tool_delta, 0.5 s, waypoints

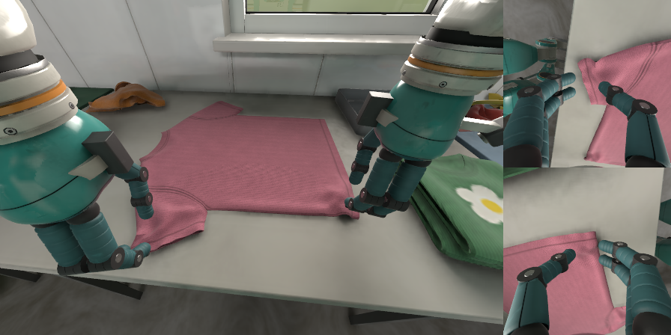R 159 197 153, -1 100 0, -29 -1 -96, 32, tips 0 -25 146, 12 24 147, -12 24 146. L -141 199 93, 0 100 0, -11 0 99, 32, tips 0 25 146, 12 -24 147, -12 -24 147. Base. Head 5 45. Camera 1033, 0 71 71, 100 0 0

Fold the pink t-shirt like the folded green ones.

R502500499500500479498t500500500i500499500m500499500 L501499499500500472498t500500500i500500500m500500500 B500500500 E500500
